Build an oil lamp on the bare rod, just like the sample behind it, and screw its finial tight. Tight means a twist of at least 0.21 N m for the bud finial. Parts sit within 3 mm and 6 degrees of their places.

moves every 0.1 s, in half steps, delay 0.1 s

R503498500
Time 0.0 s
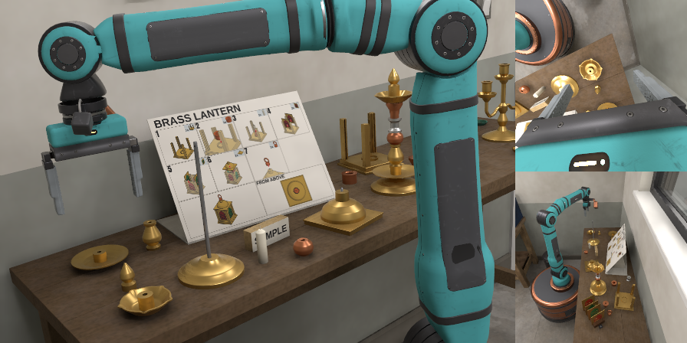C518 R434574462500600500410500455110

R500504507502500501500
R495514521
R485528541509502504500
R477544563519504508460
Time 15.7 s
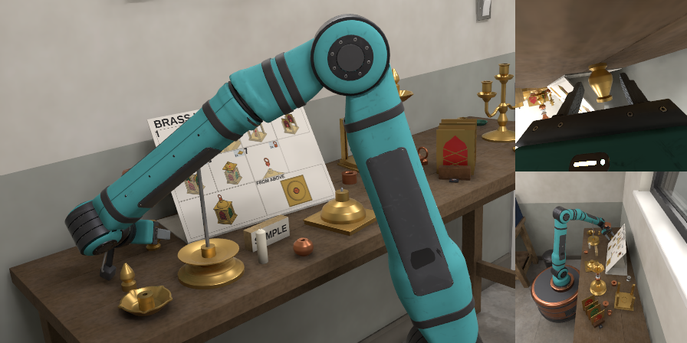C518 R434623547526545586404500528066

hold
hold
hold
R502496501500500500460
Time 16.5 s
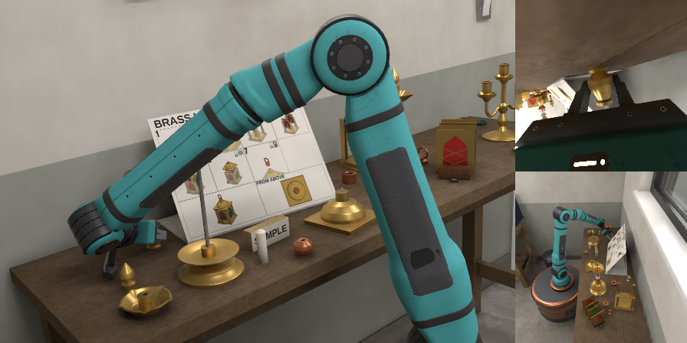C518 R435624549525545585404500528040

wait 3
R503476500
R502452497
R505416493502496501500
R505394486502492501500
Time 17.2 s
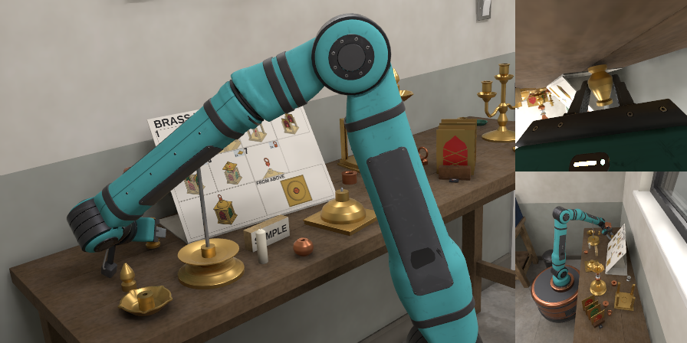C518 R435623549526546585404500528040

R509378477502486501500
R514372470500482500500
R521372463500478500500
R526374460502474501500
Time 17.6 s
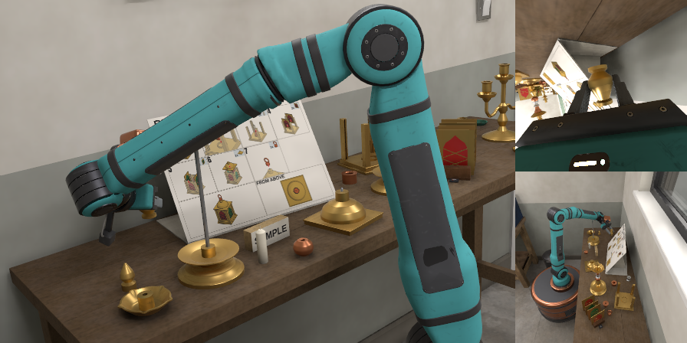C518 R435604546520546587403500523040

R530376458502472501500
R534378453502470501500
R538382451500470500500
R543386447502470501500
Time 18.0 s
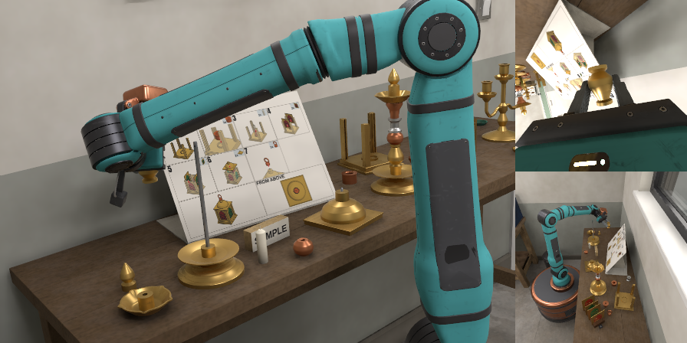C518 R440580538504546589400500505040

R553396442502468501500
R564404438502468501500
R576420431500466500500
R581438428500468500500
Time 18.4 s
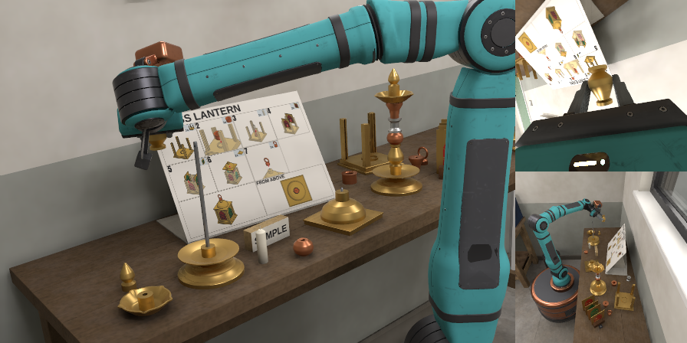C518 R448563529489545588401500488040

R583464429500472500500
R575488433500480500500
R556506449500488500500
R534516466
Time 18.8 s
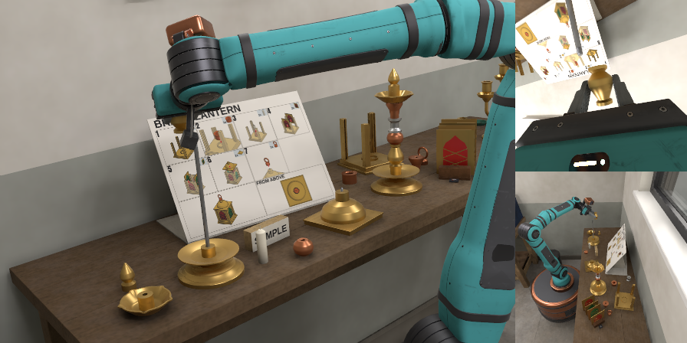C518 R462553517472545585405500469040

R517514483
hold
hold
hold
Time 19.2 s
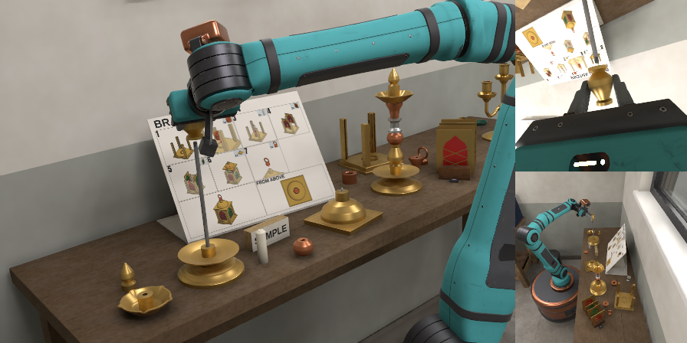C518 R468556511469545584406500465040

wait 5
R501498496
hold
hold
hold
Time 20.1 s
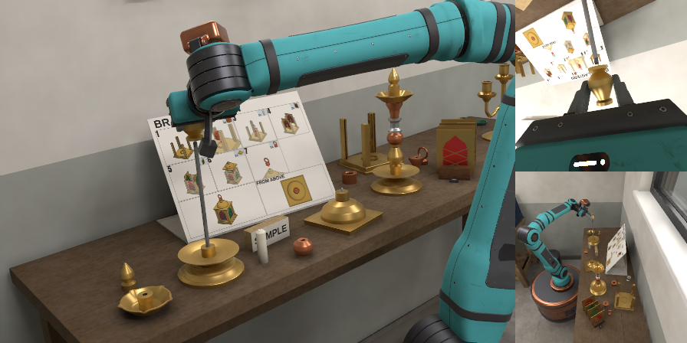C518 R468556511469545584406500466040

R500502500
R500506500
R500508500
R501510498
R501514498
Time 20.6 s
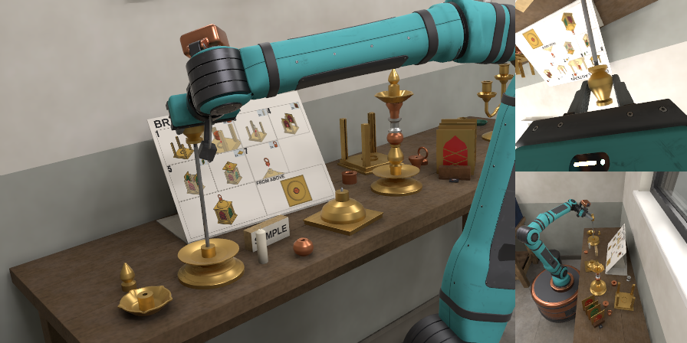C518 R468557511469545584406500466040

R501524498
R501538498
R502556497
R502572497
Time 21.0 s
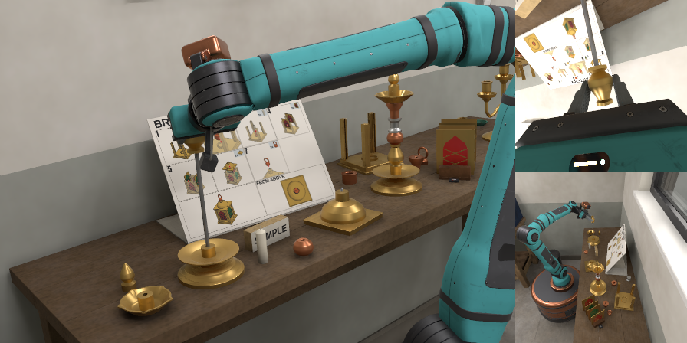C518 R468563511470545584406500466040

R502584497
R501590498
R501592498
R501592498
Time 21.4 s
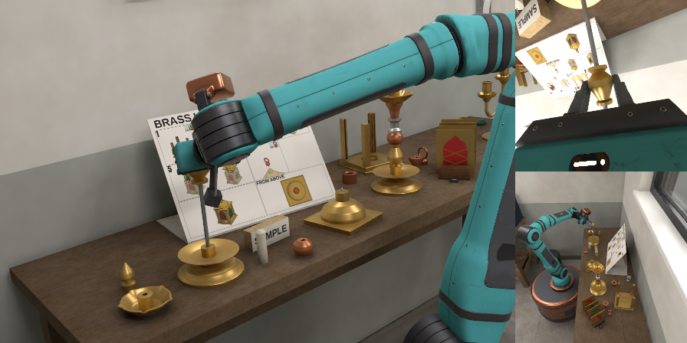C518 R468577511469545584406500466040

R502594497
R502594497
R502590497
R501578498
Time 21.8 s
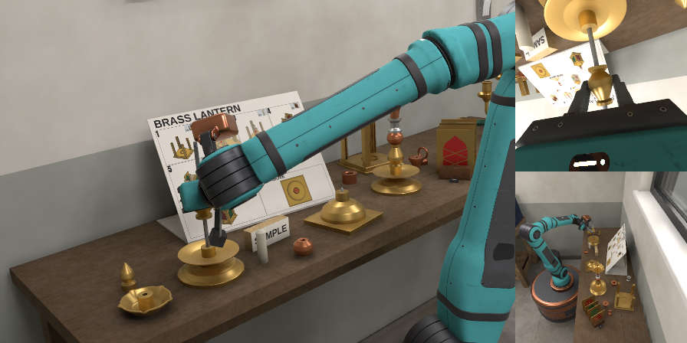C518 R468596511469545584406500466040

R501566498
R501548498
R502532497
R502514497
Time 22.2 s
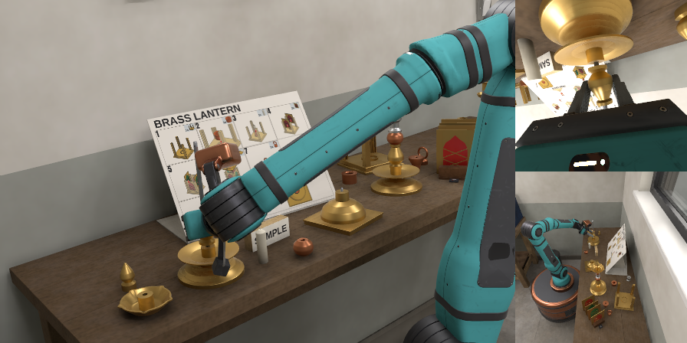C518 R468608511469545584406500466040

hold
R501498498
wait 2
R501500498500500500520
hold
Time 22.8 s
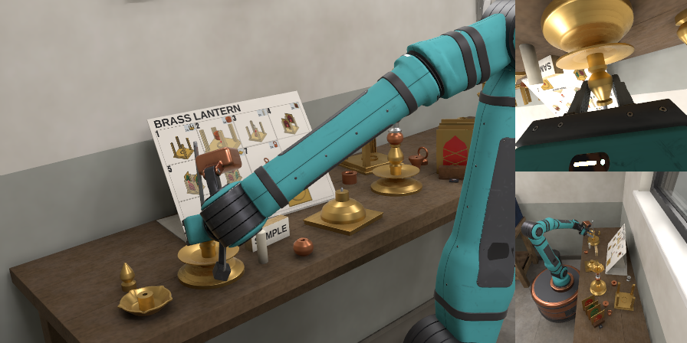C518 R468610511469545584406500466040

hold
hold
R505492493
R510480480
R520462465497500500500
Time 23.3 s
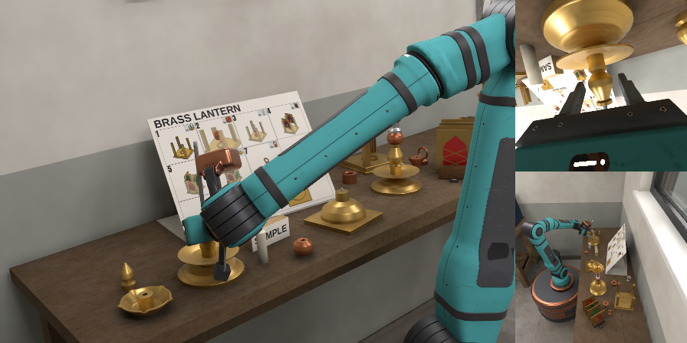C518 R468609510469545584406500466060

R533448450496502499500
R555442451490508497506
R577448461482516494500
R597464488476522493500
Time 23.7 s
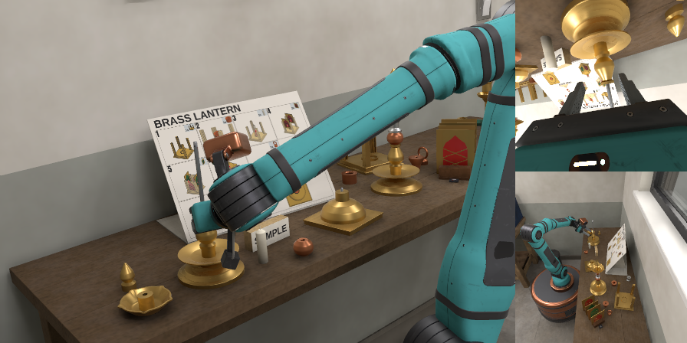C518 R475601502472549583405500468066

R608482518470528493500
R610498542467530494500
R610508556466532493500
R605518560467532494500
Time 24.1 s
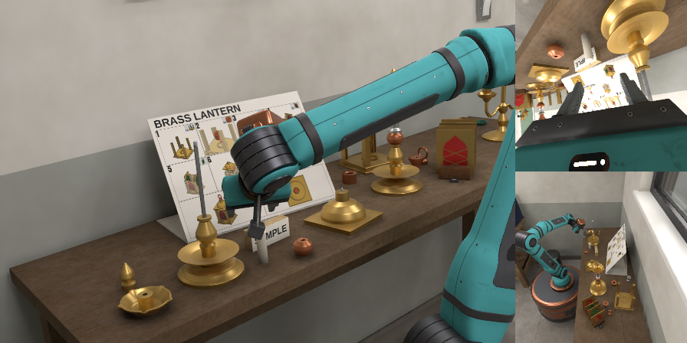C518 R491598505485562577402499482066

R597532560470530498500
R585546556473528500500
R569562552476524500500
R550568543481520499500
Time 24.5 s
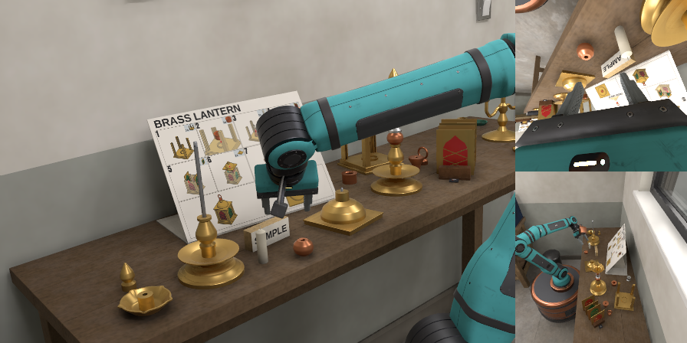C518 R510605517501578563400499502066

R531562529
R517546517
hold
R502510501500500500500
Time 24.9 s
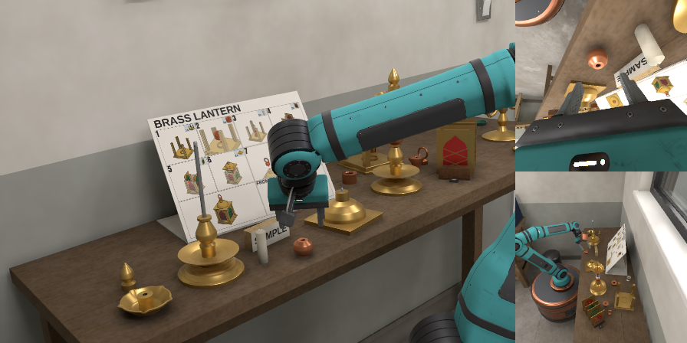C518 R516615522505582557400500509066

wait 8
R498498499
hold
hold
hold
R500514500
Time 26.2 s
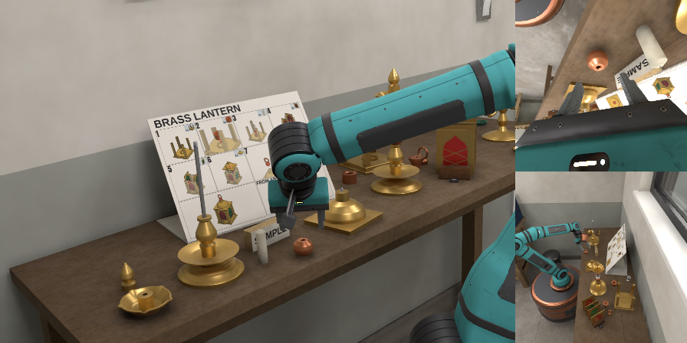C518 R515616522505582557400500509066

R500528500
R498540499
R498542499
R498542499
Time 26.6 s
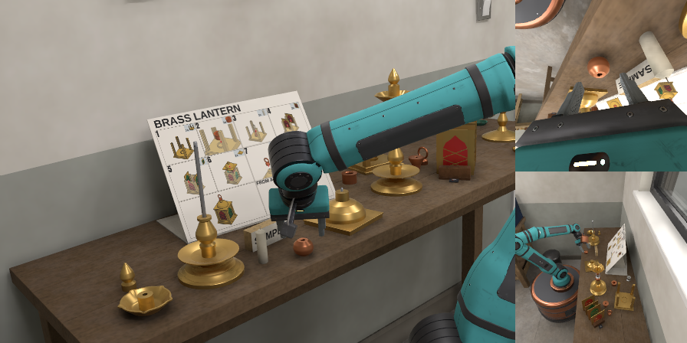C518 R515621523505582557400500509066

R501538498
R500528497
R500518497
R498508499
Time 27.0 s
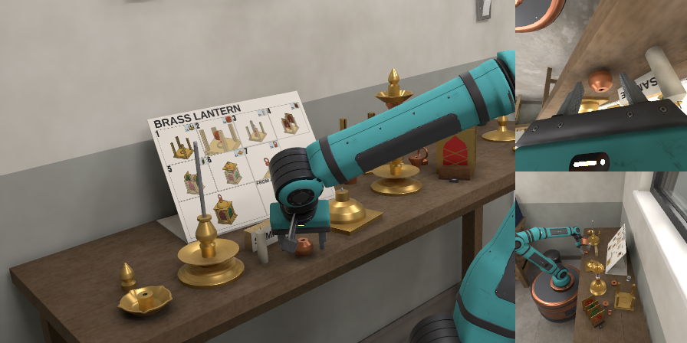C518 R515627523505582557400500509066

hold
hold
hold
R501498498500500500460
R501498498500500500460
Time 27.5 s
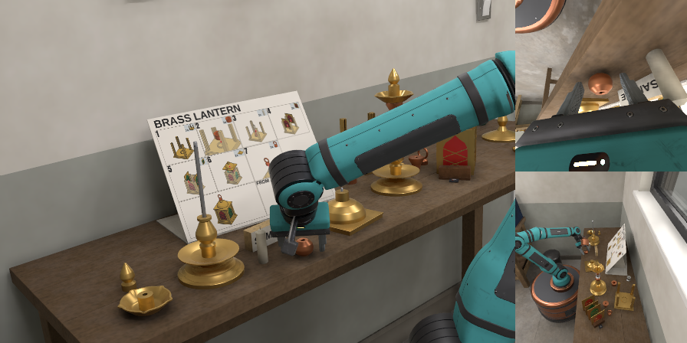C518 R515628523505582557400500509066

R501500498500500500460
R498500499500500500460
R498500499500500500490
R498500499500500500490
R500500497500500500490
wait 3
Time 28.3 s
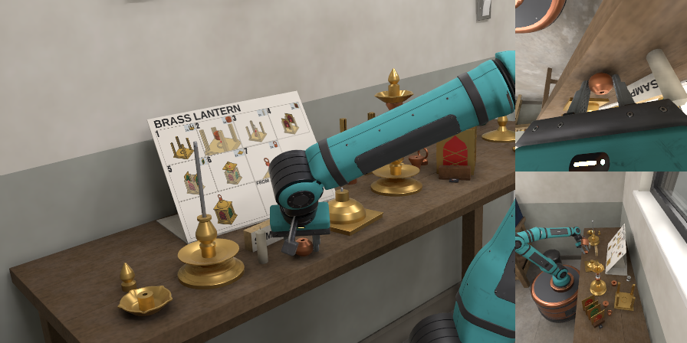C518 R515628523505582557400500509041

R500500500
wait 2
R500480500
R498456499
R494424498502494501500
R486404495502486501500
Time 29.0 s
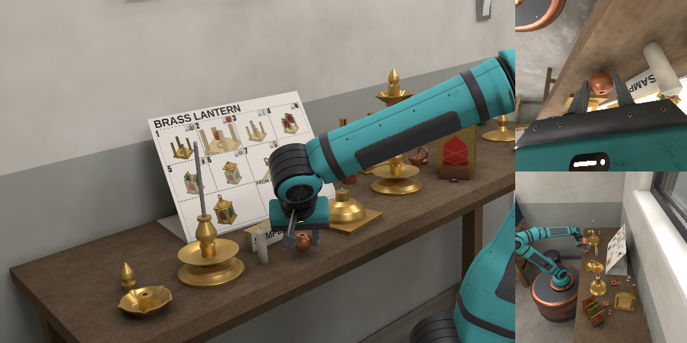C518 R515624523505582557400500509041

R473390493500474500500
R463386490500466500500
R455390487500460500500
R450398487502458501500
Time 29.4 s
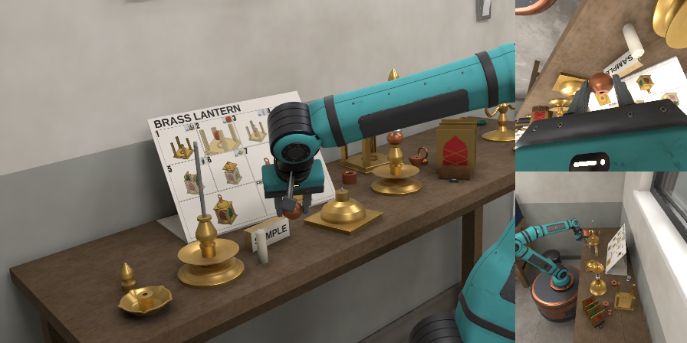C518 R510605521496582557400500492041

R448404487502458501500
R446406486502458501500
R444408485500456500500
R446408483500456500500
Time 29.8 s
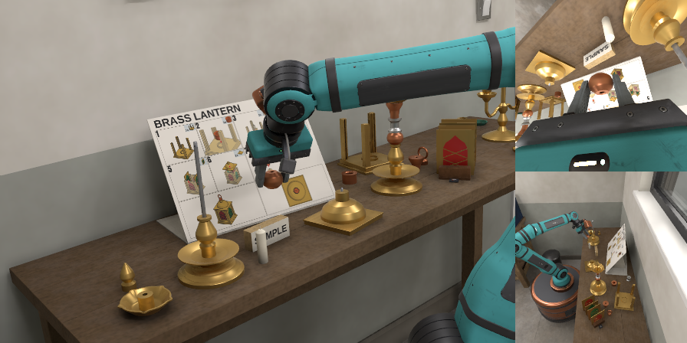C518 R501587519481582554406500466041

R444410482499456502500
R442412481500458503500
R440414481500458503500
R435416481500458503500
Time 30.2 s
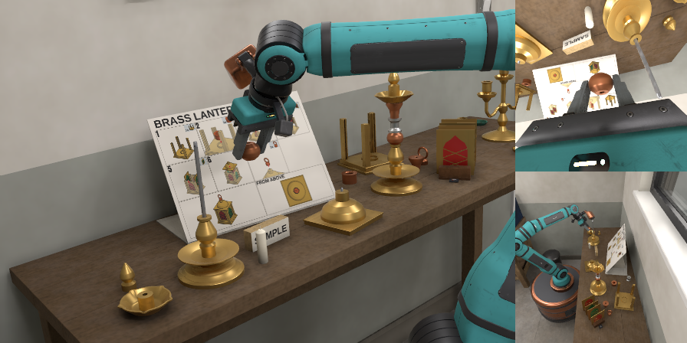C518 R491572516467582546419500442041

R431422480500458500500
R425434478500460500500
R423458477500466500500
R425482478500472503500
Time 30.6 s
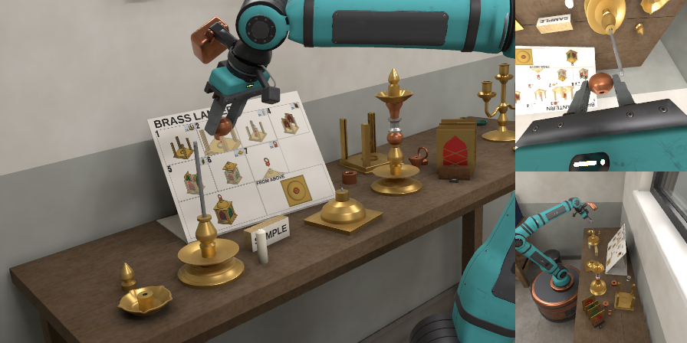C518 R478559513456582536436501423041

R440502481
R460514487499492502500
R481512492
hold
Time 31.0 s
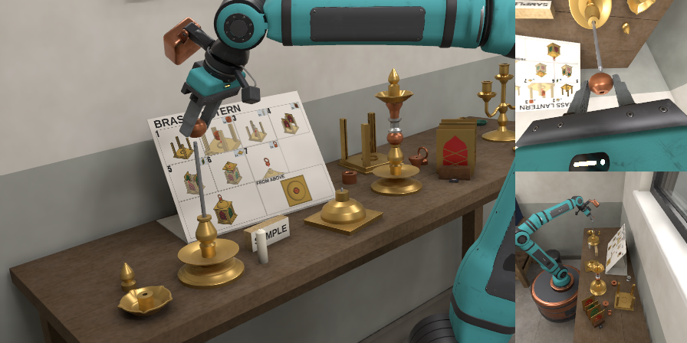C518 R468559510452582532444500417041

hold
hold
R501498498
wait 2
R501502498502500501508
R501506498
